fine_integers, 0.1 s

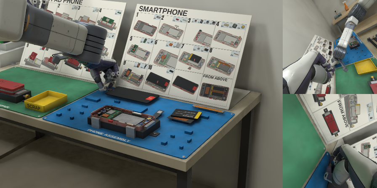R 727 -216 1, -4 -42 -91, 99 -10 0, 7, tips 18 31 107, 18 61 108, 6 43 69, -10 40 61, -21 40 55. L 675 9 266, -5 -20 -98, -3 98 -20, 0, tips 14 -39 123, 21 -48 125, 4 -49 124, -12 -51 122, -28 -53 110. Base. Camera -652 -806 561, 88 31 -36, 32 -95 -1
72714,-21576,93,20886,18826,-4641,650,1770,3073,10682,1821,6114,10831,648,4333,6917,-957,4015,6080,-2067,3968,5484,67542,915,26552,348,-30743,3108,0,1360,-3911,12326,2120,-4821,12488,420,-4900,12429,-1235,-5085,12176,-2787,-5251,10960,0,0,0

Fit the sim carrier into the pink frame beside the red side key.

72720,-21717,393,20887,18826,-4642,0,1755,3376,10535,1912,5625,10596,648,4333,6616,-957,4115,5880,-2067,4068,5284,67557,898,26538,349,-30741,3105,0,1406,-4242,12234,2214,-5016,12485,424,-4874,12416,-1236,-5078,12177,-2779,-5248,10960,6,21,-3
